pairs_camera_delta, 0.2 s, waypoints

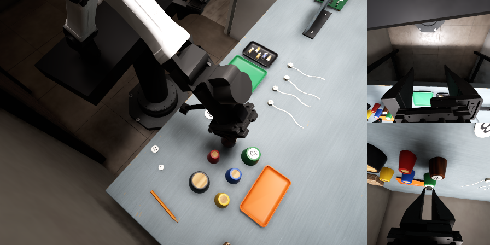R 133 40 562, 61 65 45, 55 -76 34, 18. L 6 -388 720, 5 43 90, 53 -77 35, 75. Camera 611, -3 -40 -92

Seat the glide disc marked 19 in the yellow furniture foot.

R: position x=-9 y=+34 z=-14 rotation rx=-0.3 ry=+2.2 rz=+2.9 grip=-4 | L: position x=+0 y=+0 z=+0
